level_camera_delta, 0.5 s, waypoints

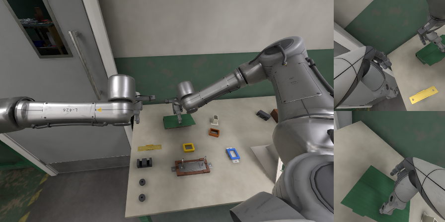R 59 574 571, 4 98 -22, -16 22 96, 66, tips 10 -5 133, 16 106 136, 6 47 80, -11 43 72. L -128 426 442, 1 100 0, 13 0 -99, 67, tips 12 -9 134, 25 -92 135, 7 -92 135, -11 -93 131. Base. Camera 644, 0 68 74, 100 0 0

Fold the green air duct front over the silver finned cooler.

R499534502516500503488t500502501i500499500r501500500 L500500500500500500499t500500500i500500500m500499500r500501500
